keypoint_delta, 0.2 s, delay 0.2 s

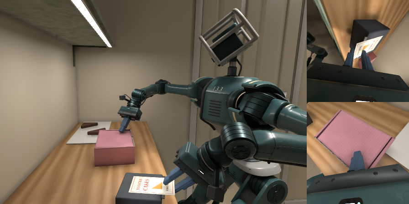R -146 286 921, -34 75 -57, -86 0 51, 0. L 55 288 471, -58 71 40, -77 -64 4, 22. Base. Camera 1224, 0 16 99, 100 -2 0

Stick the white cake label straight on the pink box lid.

R499504499502502502502502502 L497495500503503500496498500 B500500500
